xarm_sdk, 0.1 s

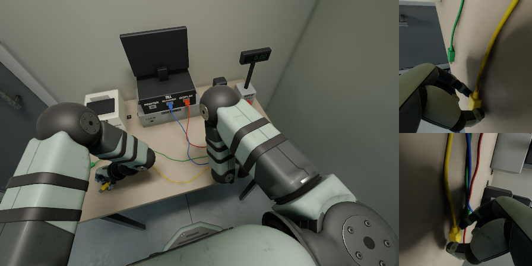R 419 -290 14, 23 -67 -70, 94 33 -1, 14, tips 12 21 105, 13 58 105, 6 37 62, -8 33 55. L 416 261 12, -36 50 -79, -81 -59 0, 12, tips 13 -22 104, 13 -57 105, 5 -37 62, -8 -34 56. Base. Head -17 56. Camera 123 -21 665, 53 -16 -83, -29 -96 0
right.set_servo_cartesian([419.2, -289.5, 13.9, -179.4, 45.5, 109.8])
right.set_gripper_position(144)
right.move_thumb(12.2, 21.0, 104.6)
right.move_index(13.2, 57.9, 105.3)
right.move_middle(5.7, 36.6, 62.2)
right.move_ring(-8.3, 33.5, 55.0)
left.set_servo_cartesian([415.8, 261.0, 12.4, 179.7, 38.0, -54.3])
left.set_gripper_position(131)
left.move_thumb(12.5, -21.8, 104.1)
left.move_index(12.7, -56.9, 105.1)
left.move_middle(4.9, -36.6, 62.1)
left.move_ring(-8.4, -33.9, 55.8)
base.move(0.0, 0.0, 0.0)
head.move(-17.1, 56.1)

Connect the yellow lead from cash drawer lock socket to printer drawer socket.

right.set_servo_cartesian([419.4, -289.7, 13.9, -179.4, 45.5, 109.8])
right.set_gripper_position(171)
right.move_thumb(13.2, 20.0, 104.6)
right.move_index(11.4, 60.3, 105.9)
right.move_middle(5.7, 36.6, 62.5)
right.move_ring(-8.3, 33.5, 55.3)
left.set_servo_cartesian([415.9, 261.0, 12.6, 179.7, 37.9, -54.3])
left.set_gripper_position(155)
left.move_thumb(12.4, -19.6, 104.3)
left.move_index(12.7, -57.9, 105.1)
left.move_middle(4.6, -36.6, 62.2)
left.move_ring(-8.2, -33.9, 56.3)
base.move(0.2, 0.0, 0.0)
